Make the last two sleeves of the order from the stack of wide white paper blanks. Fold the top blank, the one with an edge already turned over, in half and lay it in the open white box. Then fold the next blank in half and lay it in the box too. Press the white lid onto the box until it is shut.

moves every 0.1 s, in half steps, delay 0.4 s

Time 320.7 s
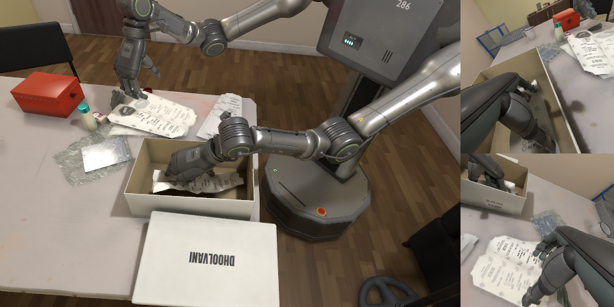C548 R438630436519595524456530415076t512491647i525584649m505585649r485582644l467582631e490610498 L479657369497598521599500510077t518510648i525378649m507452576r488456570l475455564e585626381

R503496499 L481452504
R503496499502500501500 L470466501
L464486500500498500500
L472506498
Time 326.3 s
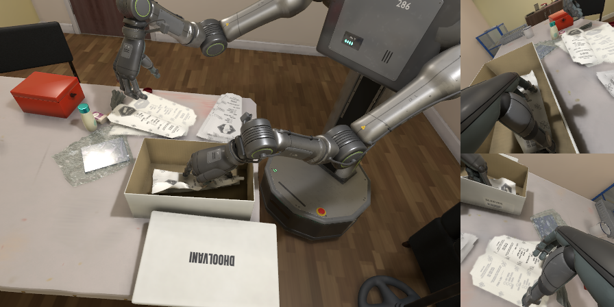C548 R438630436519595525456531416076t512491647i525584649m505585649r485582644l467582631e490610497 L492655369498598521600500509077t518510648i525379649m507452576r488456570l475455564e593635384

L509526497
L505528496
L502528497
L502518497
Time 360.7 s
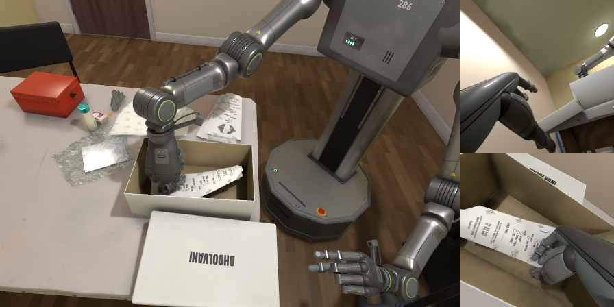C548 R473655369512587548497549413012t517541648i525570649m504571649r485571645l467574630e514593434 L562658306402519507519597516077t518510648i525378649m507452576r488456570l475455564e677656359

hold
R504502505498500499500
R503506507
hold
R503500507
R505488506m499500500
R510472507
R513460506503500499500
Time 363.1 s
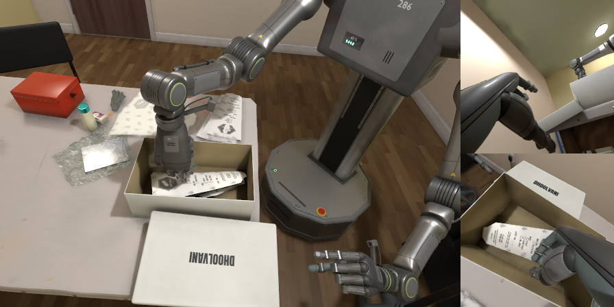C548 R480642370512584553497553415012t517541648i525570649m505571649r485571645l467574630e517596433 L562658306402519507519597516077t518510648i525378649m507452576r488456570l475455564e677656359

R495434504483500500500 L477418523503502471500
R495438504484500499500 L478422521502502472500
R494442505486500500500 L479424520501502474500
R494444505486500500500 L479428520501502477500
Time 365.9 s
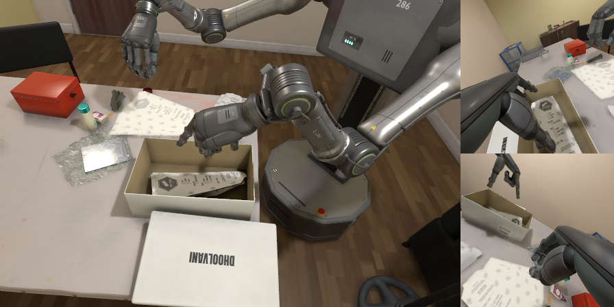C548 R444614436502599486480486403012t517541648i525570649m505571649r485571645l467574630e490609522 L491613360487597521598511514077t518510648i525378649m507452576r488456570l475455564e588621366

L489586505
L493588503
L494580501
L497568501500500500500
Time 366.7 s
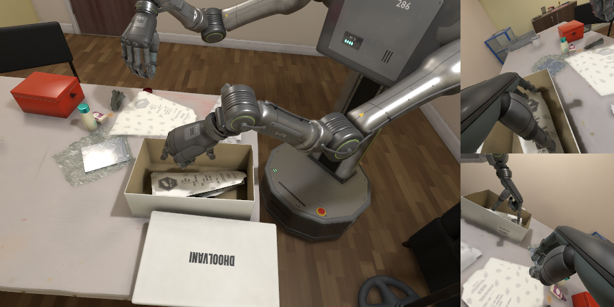C548 R444614436503599485480486403012t517541648i525570649m505571649r485571645l467574630e490609523 L479637368497598520599501514077t518510648i525378649m507452576r488456570l475455564e581619377

hold
hold
hold
R502498497 L504498498
L505496496
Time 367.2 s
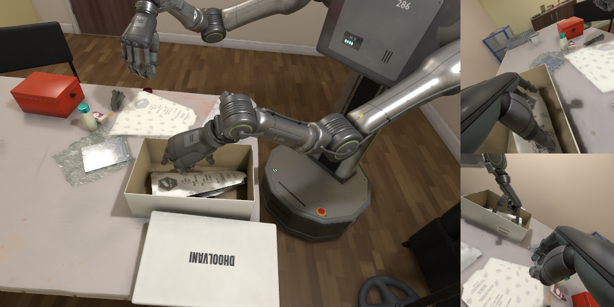C548 R444614436503599485480486403012t517541648i525570649m505571649r485571645l467574630e490609523 L478641368497598520599500514077t518510648i525378649m507452576r488456570l475455564e582621379

hold
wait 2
L504496491491496496500
L505492479480490491500
L504490469468486486500
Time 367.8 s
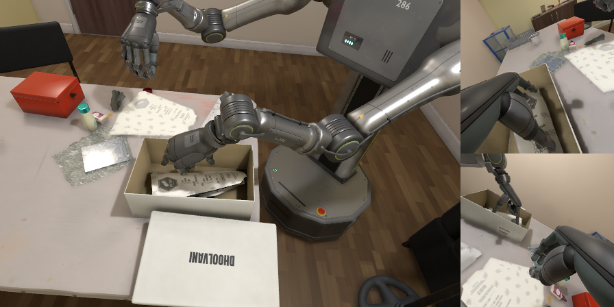C548 R443614436503599485480486403012t517541648i525570649m505571649r485571645l467574630e490610523 L479641367497598520599500514077t518510648i525378649m507452576r488456570l475455564e582621378

L505488465464486483500
L503490463462486481500
L504490462460484480500
L504492462460484480500
L505494465460484480500
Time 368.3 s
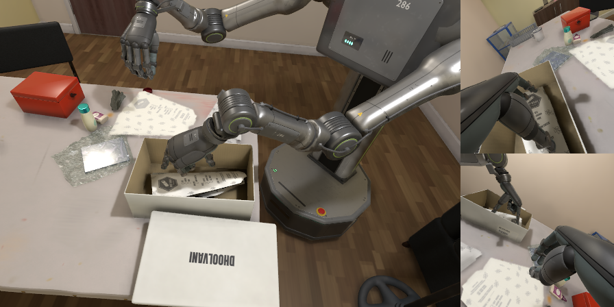C548 R444614436503599485480486403012t517541648i525570649m505571649r485571645l467574630e490609523 L479640364500599511598498518077t518510648i525378649m507452576r488456570l475455564e580619380

L505500472467488485500
L505510479478492490500
L505520486486496495500
L503528492494498498500
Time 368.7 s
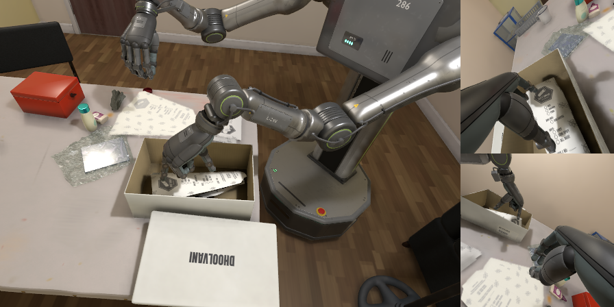C548 R443614436503599485480486403012t517541648i525570649m505571649r485571645l467574630e490610523 L480639356512599489595492529077t518510648i525378649m507452576r488456570l475455564e576614384

L504532498
L503532499
L503532499
L504532498
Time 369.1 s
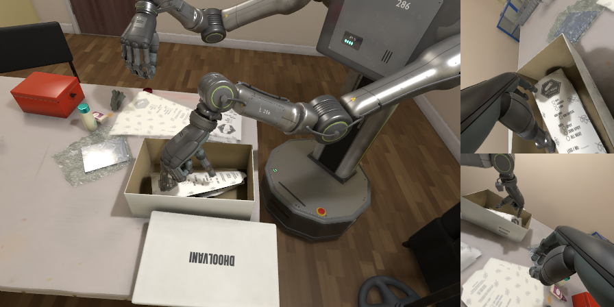C548 R443614436503599485480486403012t517541648i525570649m505571649r485571645l467574630e490610523 L480640351520595475593490536077t518510648i525378649m507452576r488456570l475455564e574612387

L504530498
L503528499
L503520499
hold
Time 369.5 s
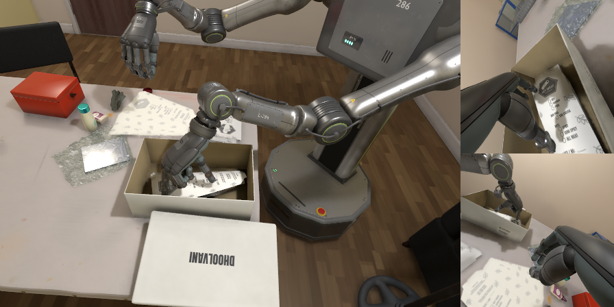C548 R444614436503599485480486403012t517541648i525570649m505571649r485571645l467574630e490610523 L480646351521594474593490536077t518510648i525378649m507452576r488456570l475455564e575614387

hold
hold
hold
hold
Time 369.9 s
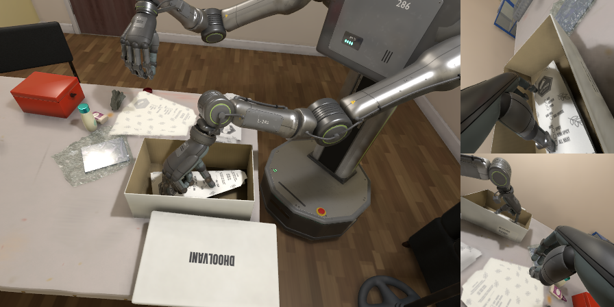C548 R443614436503599485480486403012t517541648i525570649m505571649r485571645l467574630e490610523 L480652351521594474593490536077t518510648i525378649m507452576r488456570l475455564e576615388

L503504499
L503508499
L503508499
L504500501
L503484502502500501500
L505466503504500501500
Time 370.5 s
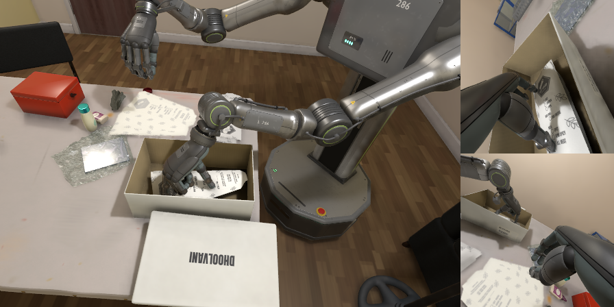C548 R443614436503599485480486403012t517541648i525570649m505571649r485571645l467574630e490610523 L480653351520594474593490536077t518510648i525378649m507452576r488456570l475455564e576615388

L505450503506500502500
L505442503
L505440506506500502500
L505440506506498502500
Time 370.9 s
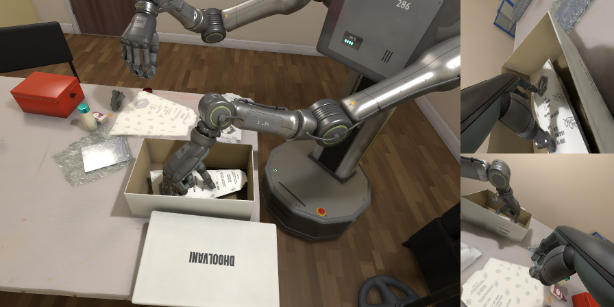C548 R443614436503599485480486403012t517541648i525570649m505571649r485571645l467574630e490610523 L480652351520595475593490536077t518510648i525378649m507452576r488456570l475455564e576616388

L507444504506498502500
L505448503
L503464502504500501500
hold
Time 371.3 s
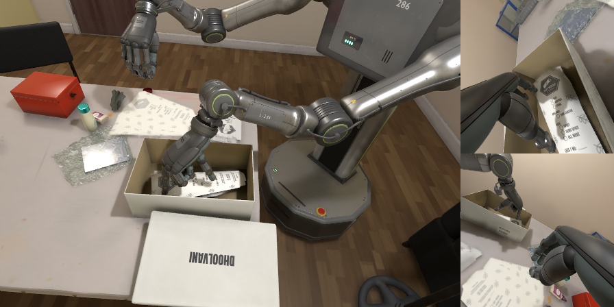C548 R444614436503599485480486403012t517541648i525570649m505571649r485571645l467574630e490610523 L481643352519596478593490536077t518510648i525378649m507452576r488456570l475455564e575614387

hold
hold
L513478495503504507500
L522458489507508512500
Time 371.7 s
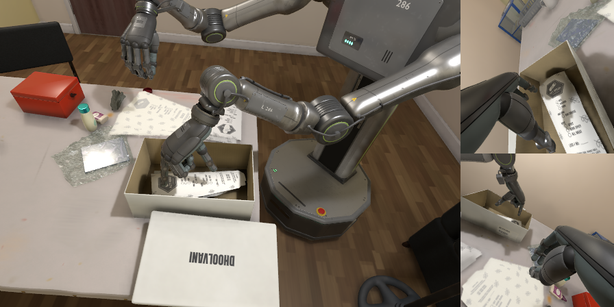C548 R444614436503599485480486403012t517541648i525570649m505571649r485571645l467574630e490610523 L481635352519596481593489536077t518510648i525378649m507452576r488456570l475455564e574611385

L534436482512512518500
L540426481514516522500
L540426481514516522500
L535436485512514518500
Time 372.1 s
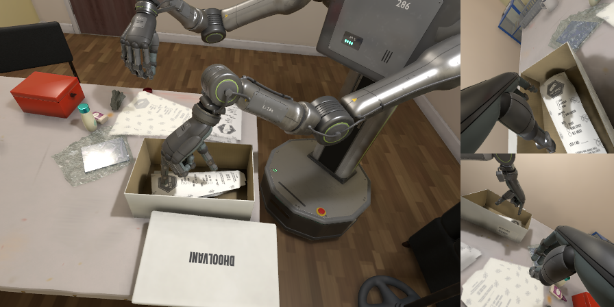C548 R443614436503599485480486403012t517541648i525570649m505571649r485571645l467574630e490610523 L482633352517597482593490535077t518510648i525378649m507452576r488456570l475455564e574611384

L522458489509508511500
hold
hold
hold
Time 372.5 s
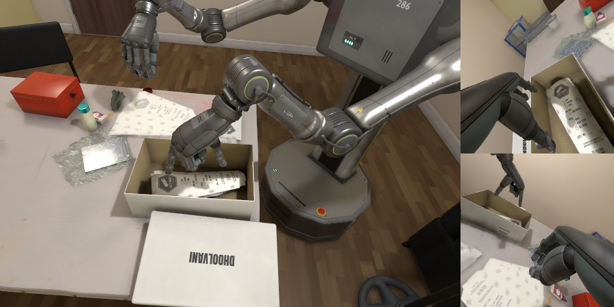C548 R444614436503599485480486403012t517541648i525570649m505571649r485571645l467574630e490609523 L487622349503599488597500526077t518510648i525378649m507452576r488456570l475455564e578615378

hold
hold
Lm500501505
Lt500501500i502499500m499500528r500499501l501500501
Lt500502499i503498499m500470562r500499502l501500502
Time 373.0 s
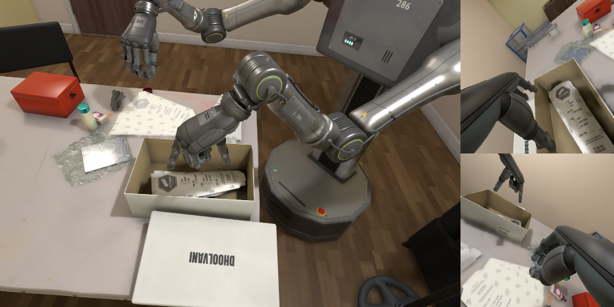C548 R443614436503599485480486403012t517541648i525570649m505571649r485571645l467574630e490609523 L488618348500600491597503524077t518510648i525378649m507452576r488456570l475455564e580615373

Lt500502499i503497499m501432565r500498505l500499504
Lm501433543l500500503
Li501496499m501456512r500499503
Lm500478500r500500502l501500502
Lr500499502
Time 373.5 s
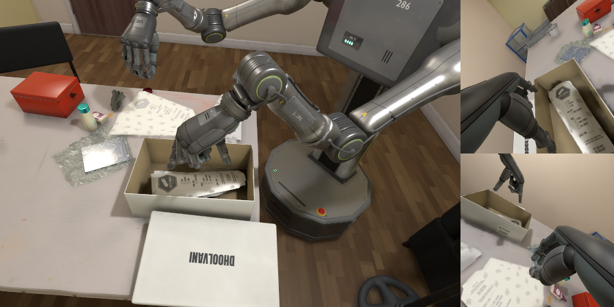C548 R443614436503599485480486403012t517541648i525570649m505571649r485571645l467574630e490609523 L488618348500600491597503524083t518512647i527379650m506443623r488455572l475455566e580615373

Lt500501500
Lr500499501l500499501
L509498497499500502500t500493501i500504501m500503500r500499502l500499501
L528494487500502507500t500489501i500508500m500507500
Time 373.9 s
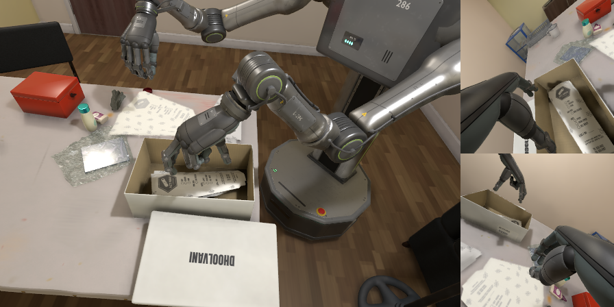C548 R443614436503599485480486403012t517541648i525570649m505571649r485571645l467574630e490609523 L488618348500600491597503524114t518512647i528376649m507380649r488454576l475454569e580615373

L551492474500502517500t500487500i500510500m500510500
L584490458503504528500t500489500i500510500m500511500
L609488443502504536500t500489500i500510500m500511500
L625486437504506541500t500489500i500510500m500511500
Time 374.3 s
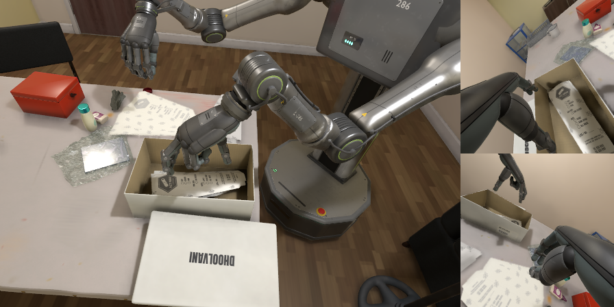C548 R443614436503599485480486403012t517541648i525570649m505571649r485571645l467574630e490609523 L489618348499600491597503524113t518509648i528379649m507377649r488453578l475453570e580615373

L629484435504506541500t500488500i500511500m500511500
L631486434502506543500t500489500i500511500m500511500
L630488436504506544500t500489500i500511500m500511500
L629494438504508544500t500490500i500511500m500511500
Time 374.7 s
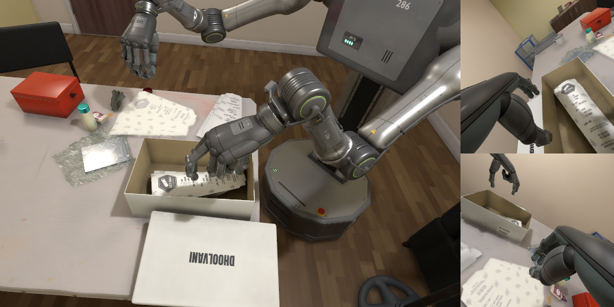C548 R444614436503599485480486403012t517541648i525570649m505571649r485571645l467574630e490610523 L502616341482598492596520522085t518494648i528392649m507391649r488452579l475453571e591626368

L624502439504508544500t500492500i500510500m500511500
L614518442504506544500t500496500i500503500m500503500r500500499
L602536449504506544500t500503500i500501500r499500500
L589556454506508545500t500501500i500502500m500501500
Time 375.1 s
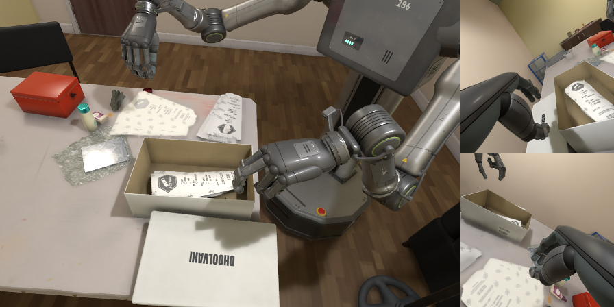C548 R444614436503599485480486403012t517541648i525570649m505571649r485571645l467574630e490609523 L523614329457590494588544519057t518480648i528406649m507405649r488452579l475453571e618639353

L574566458505506542500t500495499
L558568464504504537500t502478496i499510498m500510498r500499497l500500498
L543564471503502531500t500499500i500501500m500501500r501500500l500501500
L535560478503502528500m500500501l500500501
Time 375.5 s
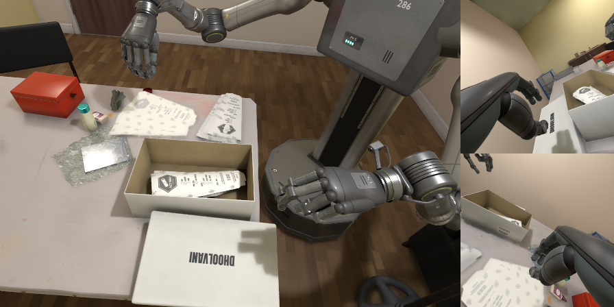C548 R444614436503599485480486403012t517541648i525570649m505571649r485571645l467574630e490609523 L541617320435576498575565516048t518477648i528412649m507410649r488452578l475453571e655645342

L528556480502502526500t499511502r500500502
L526554484501500523500
L523552484503500521500i500499500
L522552486502502518500
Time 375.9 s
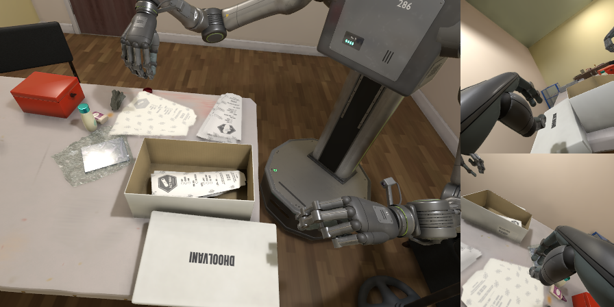C548 R444614435503599485480486403012t517541648i525570649m505571649r485571645l467574630e490610523 L550627315420560502560579515032t519467647i528418649m507416648r488452577l475454570e677649347

L522552486501502520500
L525552485500502522500
L526554484501502523500
L526556484501504523500
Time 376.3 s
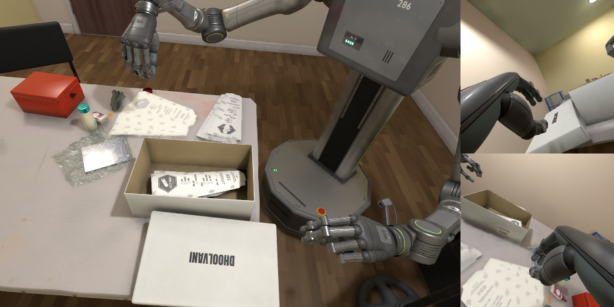C548 R444614435503599485480486403012t517541648i525570649m505571649r485571645l467574630e490610523 L554636312413549503549586516042t518475648i528415649m507414649r488452579l474453571e682652354

L524566482503504528500
L522574481502504533500
L508568481503502528500
L487550487501500520500
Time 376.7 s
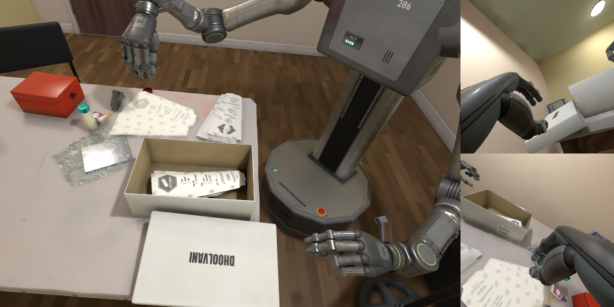C548 R444614435503599485480486403012t517541648i525570649m505571649r485571645l467574630e490610523 L557646309407537505538591515043t518475648i528414649m507414649r488452579l474453571e683654358

L466532494
L454518500
L451510501
L453506502
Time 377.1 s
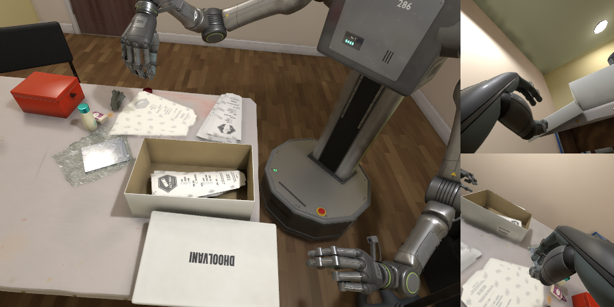C548 R444614435503599485480486403012t517541648i525570649m505571649r485571645l467574630e490610523 L560657306402521508522596516043t518475648i528414649m507414649r488452579l474453571e677656359

L466504501
L482500502
hold
hold
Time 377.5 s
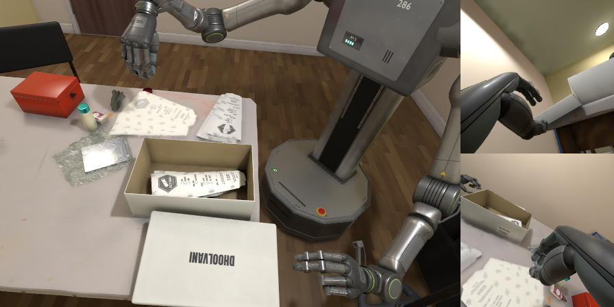C548 R444614435503599485480486403012t517541648i525570649m505571649r485571645l467574630e490610523 L552661306402518508519597516043t518475648i528414649m507414649r488452579l474453571e667656359

L502498501
hold
hold
hold
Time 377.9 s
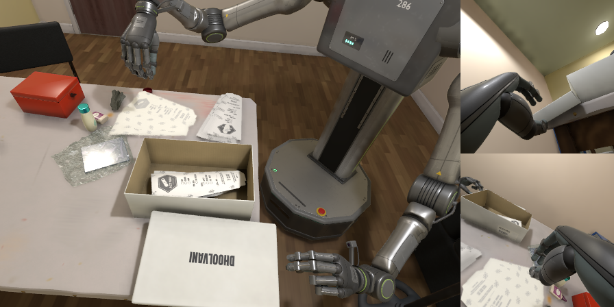C548 R444614435503599485480486403012t517541648i525570649m505571649r485571645l467574630e490610523 L548661306402518508519597516043t518475648i528414649m507414649r488452579l474453571e663656358

hold
L502500501
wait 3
L491498499
L483500496
L475500495499500502500
L475502495
L476500496
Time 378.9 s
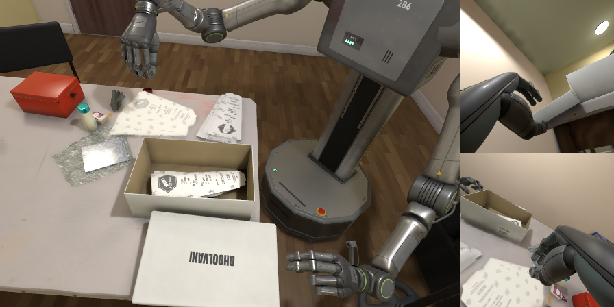C548 R444614435503599485480486403012t517541648i525570649m505571649r485571645l467574630e490610523 L548662306402519508520597516043t518475648i528414649m507414649r488452579l474453571e663656358

L479498498
L483496500
L483496500
hold
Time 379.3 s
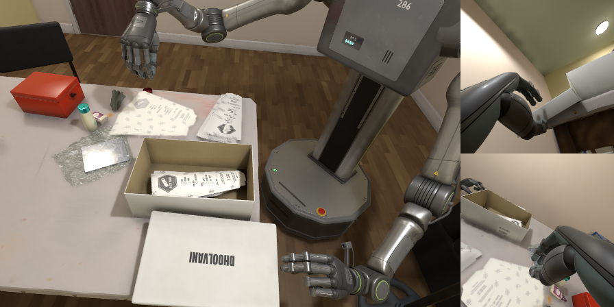C548 R444614435503599485480486403012t517541648i525570649m505571649r485571645l467574630e490610523 L544662305402518508519597516043t518475648i528414649m507414649r488452579l474453571e658655357

hold
hold
hold
L499500502
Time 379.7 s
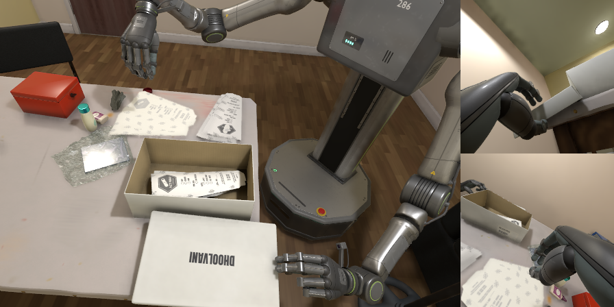C548 R444614435503599485480486403012t517541648i525570649m505571649r485571645l467574630e490610523 L541662305402518507519597516043t518475648i528414649m507414649r488452579l474453571e655654357

L494502501
L494502501
hold
hold
hold
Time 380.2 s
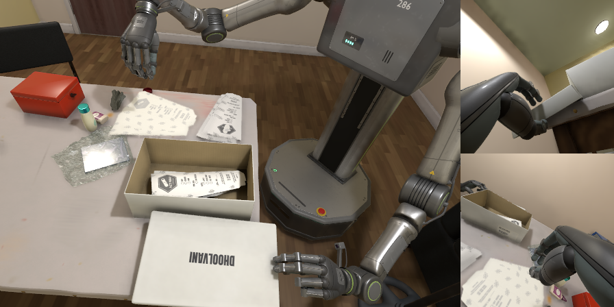C548 R444614436503599485480486403012t517541648i525570649m505571649r485571645l467574630e490610523 L540662305402518507519597516043t518475648i528414649m507414649r488452579l474453571e654654356

Lt500498500i500502500m500502500
Lt500495500i500505500m500506500
Lt500495500
Lt500495500i500505500m500506500
Lt500496500i500505500m500506500
L502498501t500501500i500505500m500501499
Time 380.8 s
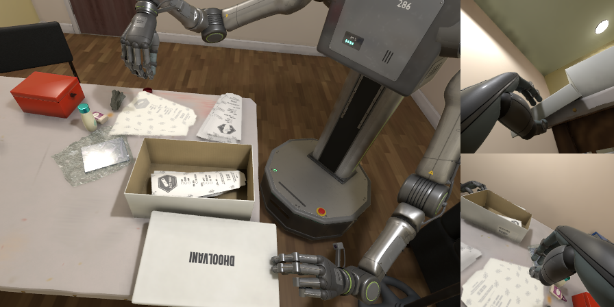C548 R444614436503599485480486403012t517541648i525570649m505571649r485571645l467574630e490610523 L539662305402518507519597516041t518474648i528415649m507415649r488452579l474453571e653654356

Lt500497499i500501499m500502498r500500499l500500499
Lt501491498i499503499m500504498r500500497l501500497
Lt501486497i499505498m500506498r500500496
Lm500507498l501499497
Lt500492498i500505499r500500497l501500497
Lt500493498i500505499r500500497l501500497
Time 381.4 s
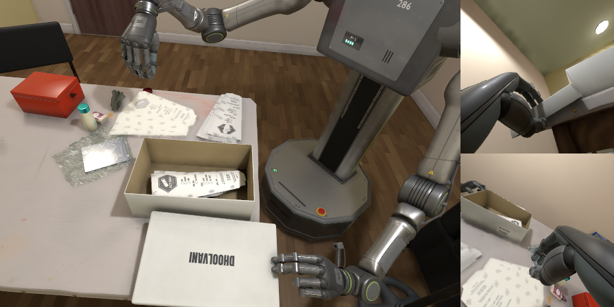C548 R444614436503599485480486403012t517541648i525570649m505571649r485571645l467574630e490609523 L539662305402518507519597516032t518471648i528421650m507420649r488452579l474453571e653654356

Lt500491498m500506499r500500497l500500497
Li499505499r500499497l500500497
Li499505499r500499497
Lt500490497i499506499m500507498r500499497l500499497
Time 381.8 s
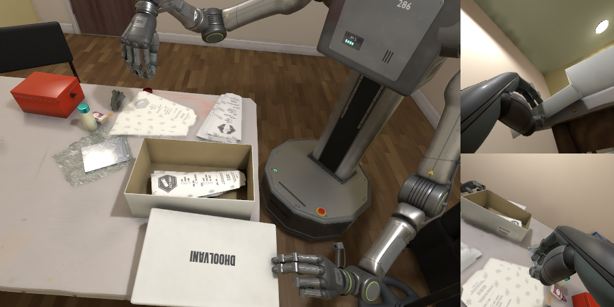C548 R444614436503599485480486403012t517541648i525570649m505571649r485571645l467574630e490610523 L539662305402518507519597516023t519463647i528423648m507423648r488452575l475453567e653654356

Lr500499497
hold
Lr500499498l500499499
hold
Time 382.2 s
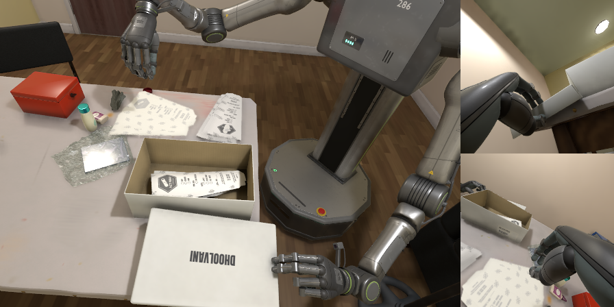C548 R444614435503599485480486403012t517541648i525570649m505571649r485571645l467574630e490610523 L539662305402518507519597516022t519463647i528423649m507424649r488452571l475453564e653654356

hold
L500488500497500498500r499498499l500499499
L500478500495500497500
L500470500493500496500
L500466500492498494500t501488497
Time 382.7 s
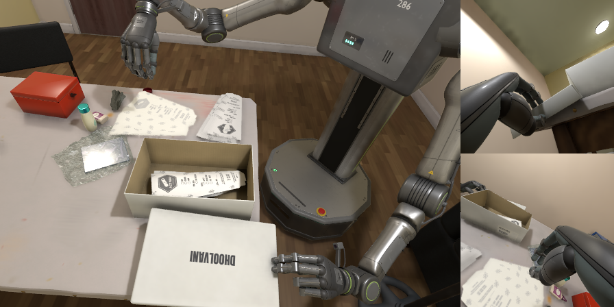C548 R444614436503599485480486403012t517541648i525570649m505571649r485571645l467574630e490610523 L539662305402518507519597516022t519464647i528424649m508424649r489451567l474451561e653654356

L500466500492498494500
L500466500491498496500
L500466500492500497500
L500466500492500497500
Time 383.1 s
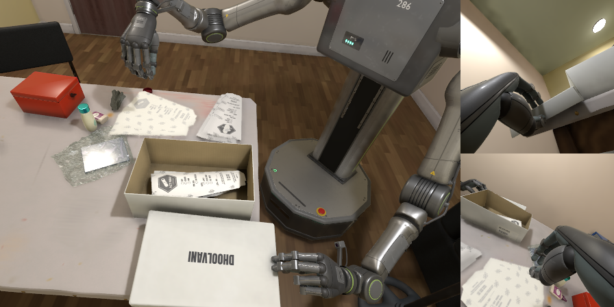C548 R444614435503599485480486403012t517541648i525570649m505571649r485571645l467574630e490610523 L539659305402521507521597513022t518464647i528425649m508424649r488449567l474450560e655654356

L499466497493498496500t503487497m499507498
L500468500493498496500
L500478500
hold
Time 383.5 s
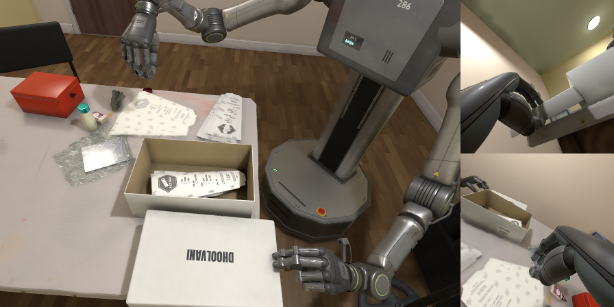C548 R444614436503599485480486403012t517541648i525570649m505571649r485571645l467574630e490609523 L538654305403524505524597509021t518464647i528425649m508424649r488449567l474450560e657654356

hold
hold
L500484500
L498468499497502501500
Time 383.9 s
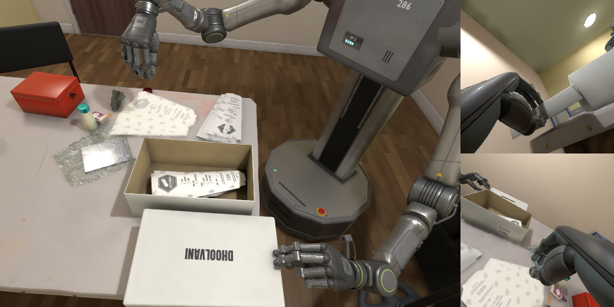C548 R444614436503599485480486403012t517541648i525570649m505571649r485571645l467574630e490609523 L538650305404527503527596505021t519464648i528425649m507425649r488449567l474450560e659654355

L494446498496502499500
L492432497497502498500
L491422499497502498500
L491416499495502497500
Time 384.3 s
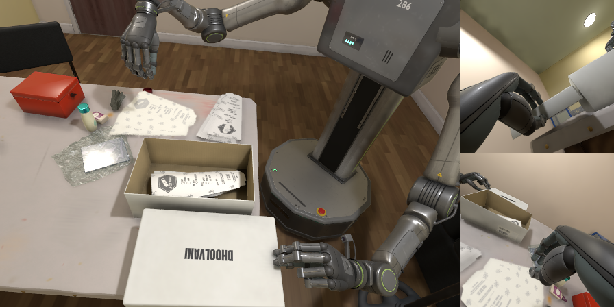C548 R444614435503599485480486403012t517541648i525570649m505571649r485571645l467574630e490610523 L538649304404527503527596505021t519464648i528425649m507425649r488449567l474450560e659654354

L491414499
L491416499494500498500
L490420508494500498500
L488424521494502498500
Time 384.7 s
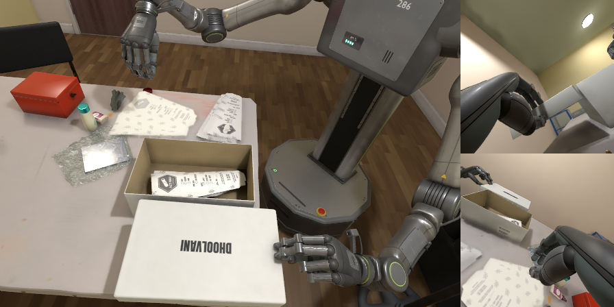C548 R444614435503599485480486403012t517541648i525570649m505571649r485571645l467574630e490610523 L536637304404529504529596503021t519464648i528425649m507425649r488449567l474450560e660652351

L486438541
L486456560498502499500
L487478573
L489492580
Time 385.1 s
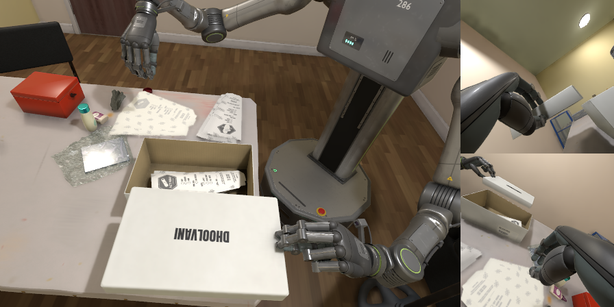C548 R444614435503599485480486403012t517541648i525570649m505571649r485571645l467574630e490610523 L534623304405531503531595499021t519464648i528425649m507425649r488449567l474450560e660649346

L490500583
L490502583
L491502581500502500500
L489502580
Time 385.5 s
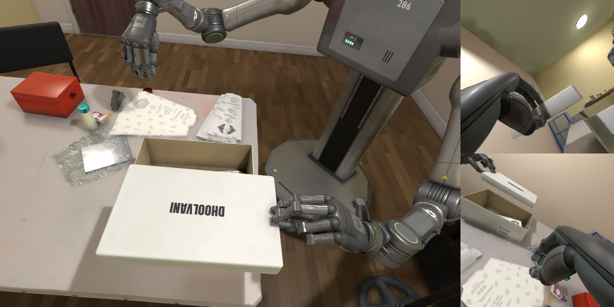C548 R444614436503599485480486403012t517541648i525570649m505571649r485571645l467574630e490610523 L531617315405532504532595498021t519464648i528425649m507425649r488449567l474450560e658650349

L491502581501502498500
L490504583
L490502583
L491504578
